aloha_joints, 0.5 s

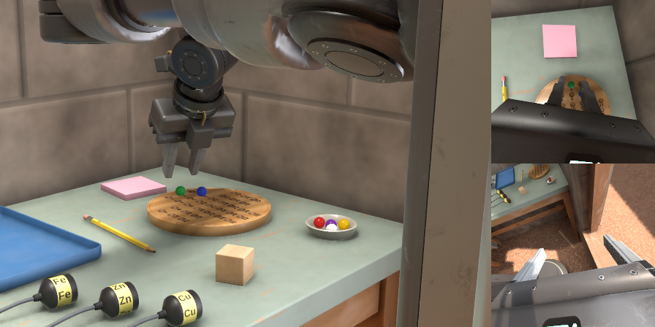R joints 84 38 -67 119 -59 4 -87, 491 -43 221, 13 75 -65, 99 -17 0, 110. L joints 61 83 -62 73 -68 -27 -40, 432 805 60, 21 46 -86, 91 -41 1, 30. Torso joints 714. Camera -341 14 360, 73 63 -26, 65 -76 1
[1.057, 1.449, -1.090, 1.267, -1.187, -0.464, -0.702, 0.27, 1.469, 0.655, -1.175, 2.081, -1.038, 0.062, -1.514, 1.00, 0.714]

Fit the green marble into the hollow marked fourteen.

[1.052, 1.445, -1.094, 1.255, -1.175, -0.472, -0.708, 0.27, 1.469, 0.655, -1.175, 2.081, -1.039, 0.063, -1.514, 1.00, 0.714]
